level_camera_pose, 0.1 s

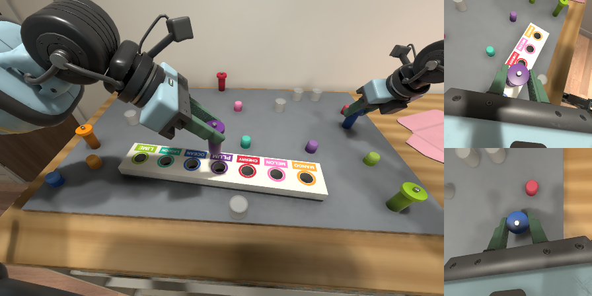R 373 301 431, -8 87 49, 99 2 12, 35. L -13 212 251, 70 71 12, 18 0 -98, 35. Base. Head 10 46. Camera 368, 0 72 69, 100 0 0
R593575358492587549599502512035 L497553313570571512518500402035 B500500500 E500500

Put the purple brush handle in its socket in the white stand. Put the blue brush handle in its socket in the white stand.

R593575358492587549599502512000 L499556313570571513518500402000 E500499
